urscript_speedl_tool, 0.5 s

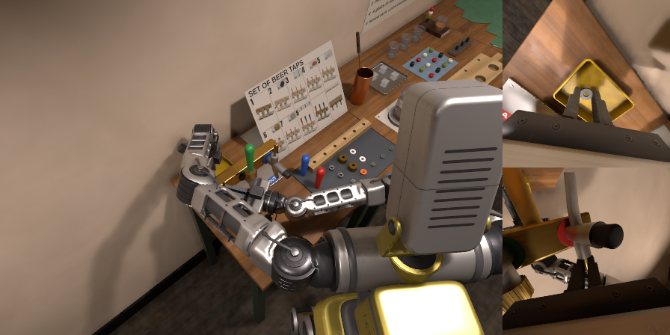R -96 869 519, -95 0 31, -31 0 -95, 6. L -170 1035 698, 0 100 0, 27 0 96, 22. Base. Camera 1052, -2 82 57, 100 3 0

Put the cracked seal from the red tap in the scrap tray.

speedl(in_tool([-0.001, -0.001, 0.000, 0.00, 0.00, 0.00]), a=5) # right
rq_move(255) # right
speedl(in_tool([-0.001, -0.001, 0.015, 0.00, 0.00, 0.00]), a=5) # left
rq_move(254) # left
set_base([0.000, 0.000, 0.000])
